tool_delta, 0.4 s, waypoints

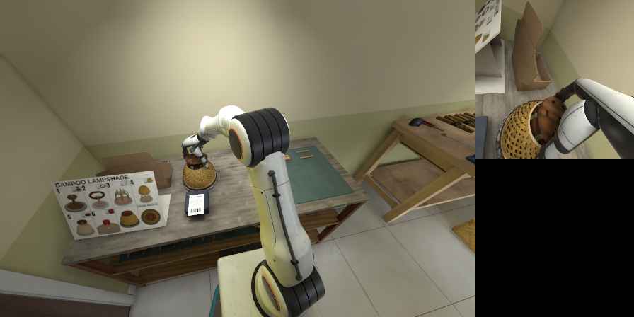R -238 649 633, 1 100 -1, -84 1 55, 136, tips 21 -16 175, 33 145 178, 9 147 178, -14 57 94, -30 56 84. Base. Camera 822, 0 71 71, 100 0 0

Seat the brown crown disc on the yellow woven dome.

R500500462t500501500i501502499m500500500r500500500l501500500 B500500500
